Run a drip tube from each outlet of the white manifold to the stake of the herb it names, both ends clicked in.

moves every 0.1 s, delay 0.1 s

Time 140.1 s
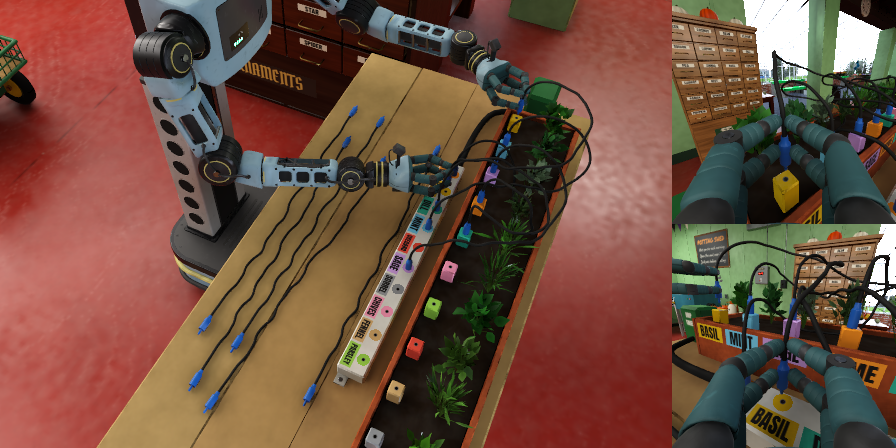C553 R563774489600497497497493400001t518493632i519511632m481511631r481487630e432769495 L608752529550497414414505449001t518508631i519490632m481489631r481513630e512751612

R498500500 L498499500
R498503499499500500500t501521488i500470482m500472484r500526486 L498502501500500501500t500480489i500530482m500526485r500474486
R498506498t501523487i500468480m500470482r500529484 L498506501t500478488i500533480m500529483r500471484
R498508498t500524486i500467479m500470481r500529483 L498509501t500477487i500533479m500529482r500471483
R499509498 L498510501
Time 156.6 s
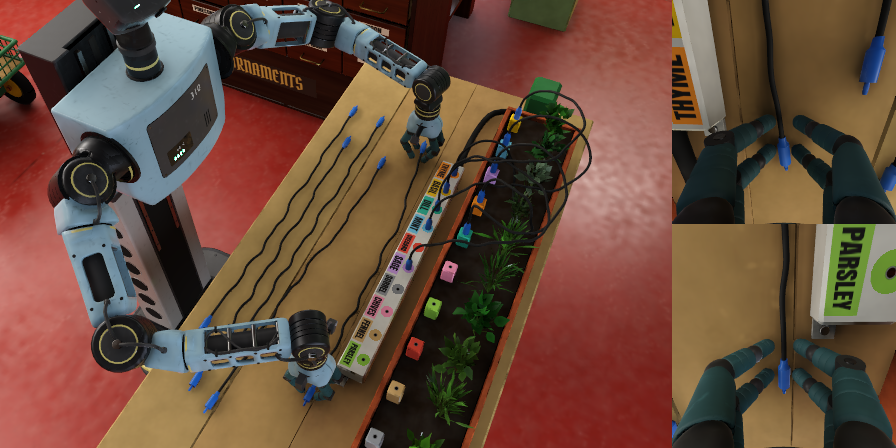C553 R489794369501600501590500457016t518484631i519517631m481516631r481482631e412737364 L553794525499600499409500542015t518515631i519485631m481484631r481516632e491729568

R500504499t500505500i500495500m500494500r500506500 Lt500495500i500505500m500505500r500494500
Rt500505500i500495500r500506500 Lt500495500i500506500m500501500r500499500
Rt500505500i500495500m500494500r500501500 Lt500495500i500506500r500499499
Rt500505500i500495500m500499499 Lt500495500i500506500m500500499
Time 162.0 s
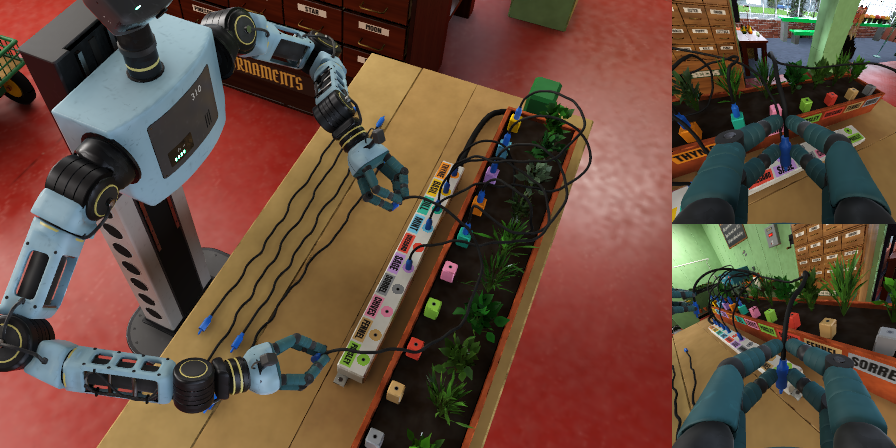C553 R492758368591526533528522406002t518492632i519509632m481510631r481486631e367737365 L529745445558537428424494435001t518509631i519491632m481490631r481514631e487747557

R523525528489507483500 L491502451487500483500e481534455
R522520522491506486500 L502504453490500486500e485526455
R520516515493505489500 L513506455492500489500e490517456
R518511510494504491500 L523507456494500491500e496509456
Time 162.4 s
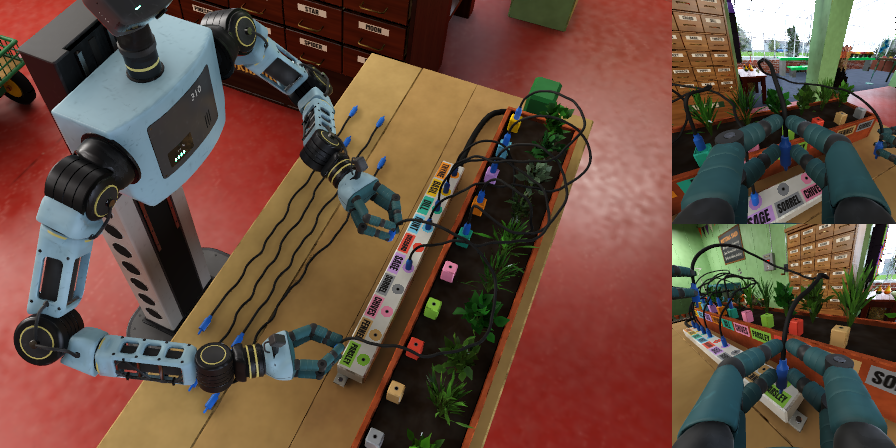C553 R500766376597510522522505403002t518492632i519509632m481510631r481486631e371755378 L527744427564514424424499435001t518509631i519491632m481490631r481514631e481759541

R517509507495503493500 L530508458495500493500e500503456
R517507505496503494500 L533508459496500494500e501500455
R516507504497503495500 L534509461497500494500e499498455
R514508503497503495500 L530510466497500495500
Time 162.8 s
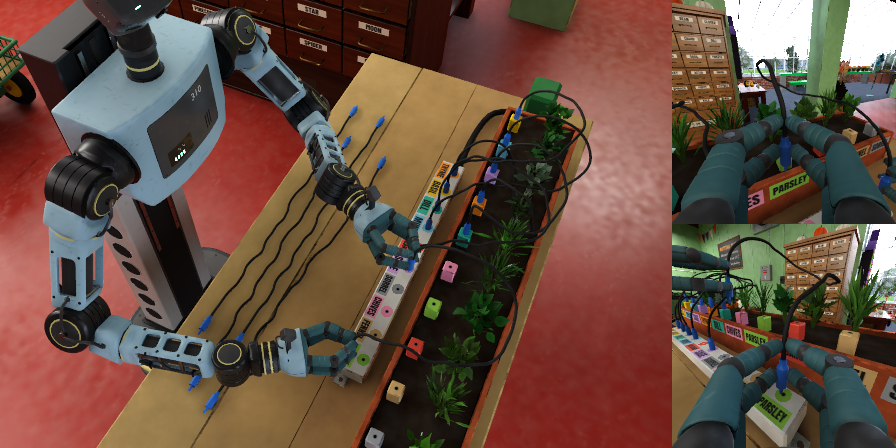C553 R506770379598502518518497402002t518491632i519509632m481510631r481486631e378764389 L536746412565503424424501435001t518509631i519491632m481490631r481514631e481761526

R511509503497502496500 L524511473498500496500
R507508502 L515511483e488502472
R504506502 L509509491
Ri500478489
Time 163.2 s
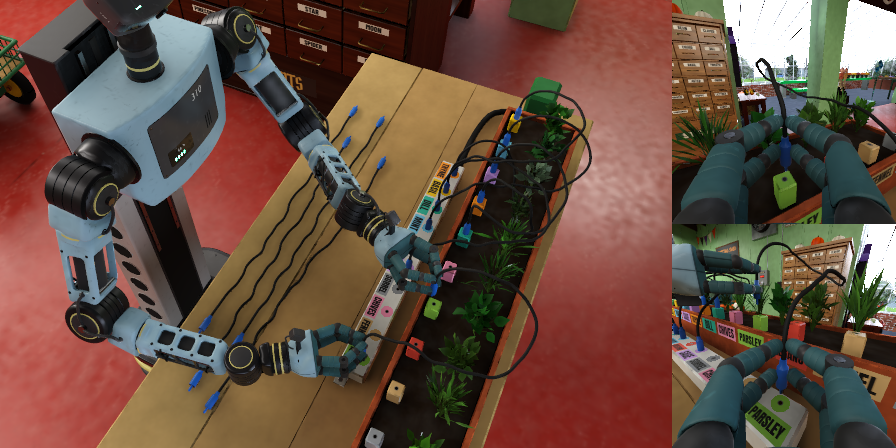C553 R511773379599498515515493401002t518491632i519509632m481510631r481486631e384768395 L545749401565497424424503435001t518509631i519491632m481490631r481514631e479761513

hold
hold
hold
hold
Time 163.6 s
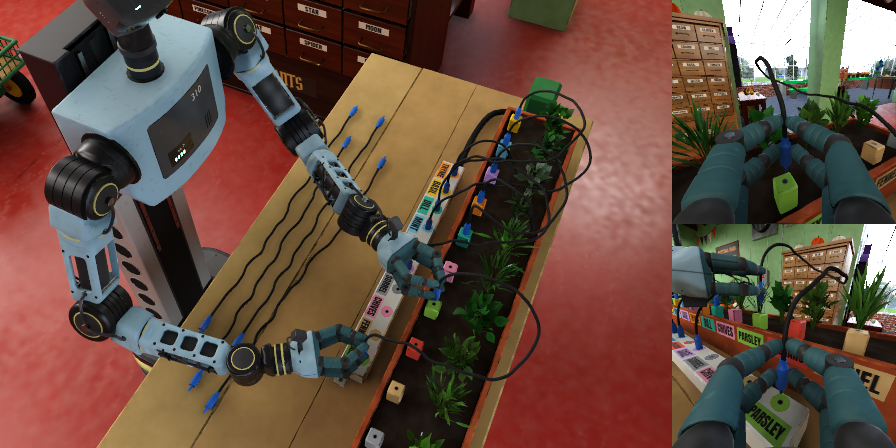C553 R511774379599498515515493401002t518491632i519509632m481510631r481486631e385768396 L546751400565497424424503435001t518509631i519491632m481490631r481514631e477761511

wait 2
R499499502 L500499502
R499499502500500499500 L500499503
L500499503
hold
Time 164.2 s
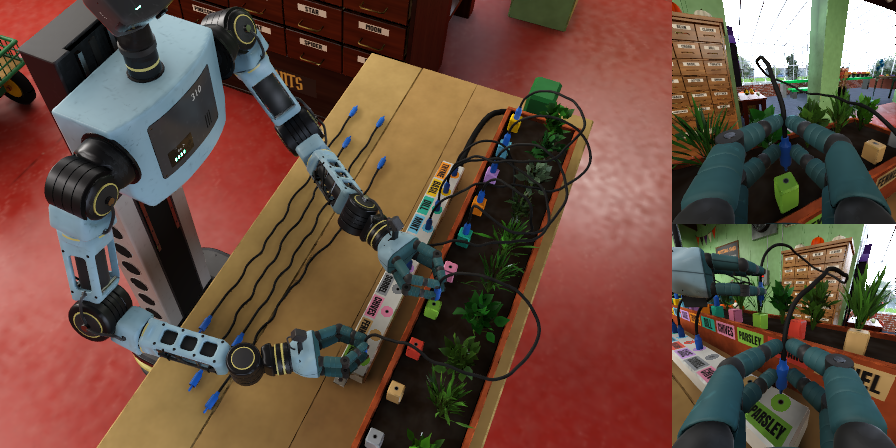C553 R511774379599497515515493401002t518491632i519509632m481510631r481486631e385768396 L546751401565497424424503435001t518509631i519491632m481490631r481514631e477761511

R500499501
hold
hold
R499503501499500500500 L499504501499500500500
R499507501t501521488i500470482m500473484r500527485 L498508501498500501500t500479489i500530482m500527484r500472485
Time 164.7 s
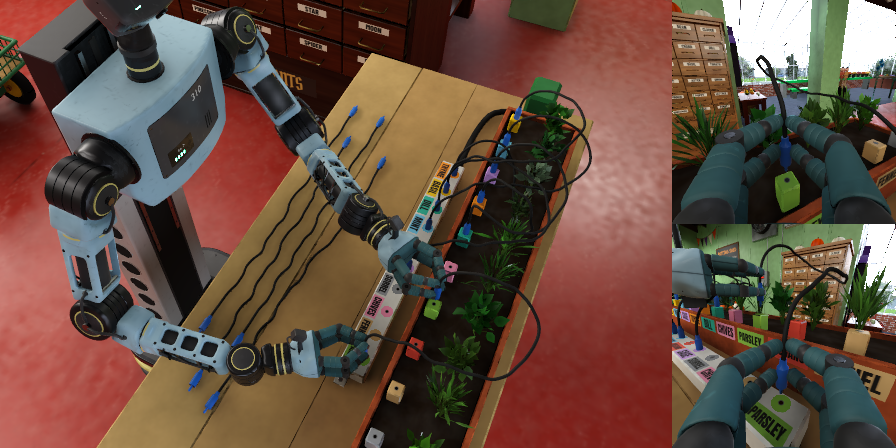C553 R511774379599497515515493401002t518491632i519509632m481510631r481486631e385769397 L547751401565497424424503435001t518509631i519491632m481490631r481514631e477761511

R499510501498500500500t501523487i500468479m500470481r500530483 L498511501t500477488i500532480m500530482r500469483
R499509501i500467479 L499510501t501477487i500533478m500530481r500469482
R499509501t501524487r500530483 L500510501
R500508501m500470481 L500509501
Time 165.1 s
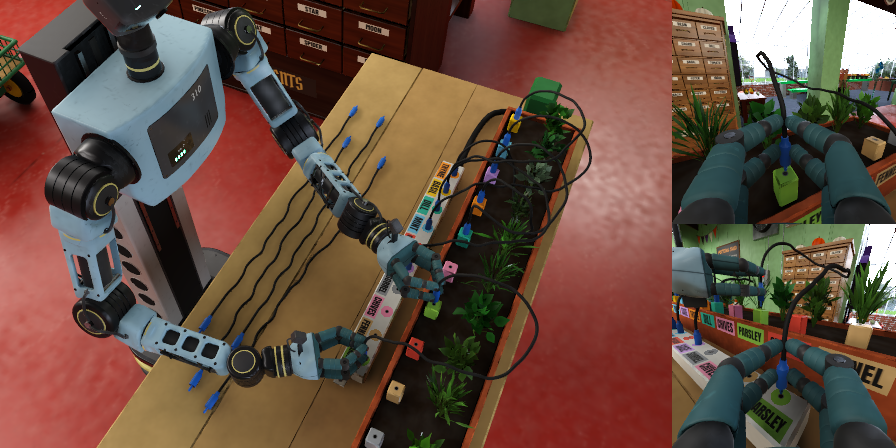C553 R511777379599497515515492401001t518491632i519509632m481510631r481486631e386769399 L546754401565497424424501435001t518509631i519491632m481490631r481513631e474763510

R500508501 L500508501
R501507501 L500507500
R501507501 L500507500
hold
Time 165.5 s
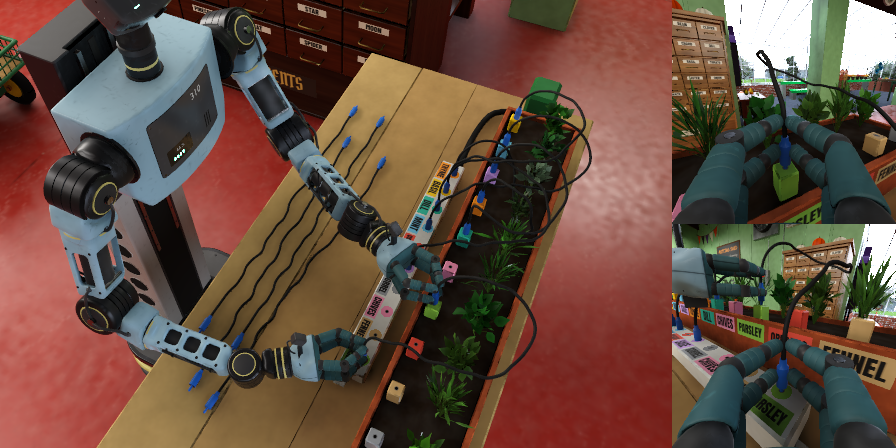C553 R511779380599496515515491401001t518492632i519509632m481510631r481487630e387770400 L546756401565496424424502435001t518509631i519491632m481490631r481513631e472764508

hold
hold
R501506500t501526484i500464475m500466477r500533479 L501507500t500475485i500536474m500534477r500466478
R501509499t501528482i500462471m500463473r500536476 L502510500t500473483i500539471m500536474r500464475
